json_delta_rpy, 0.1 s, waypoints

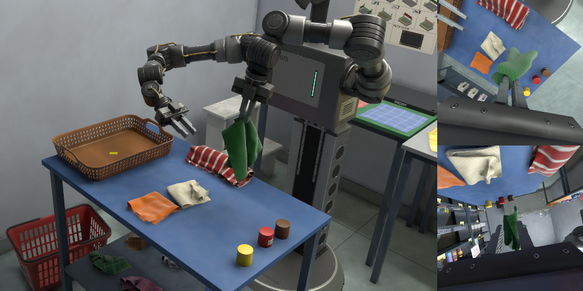R 519 -152 195, 1 93 -38, -100 0 0, 28. L 531 90 342, 9 -15 -98, -33 93 -17, 8. Base. Camera 1591 918 947, -67 -58 -47, -68 73 7

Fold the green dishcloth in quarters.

{"right": {"position": {"x": 0.8, "y": -0.4, "z": 0.8}}, "left": {"position": {"x": 0.6, "y": 0.1, "z": -0.2}, "rotation": {"roll": 0.3, "pitch": -0.1, "yaw": 0.1}, "grip": 0.00}}
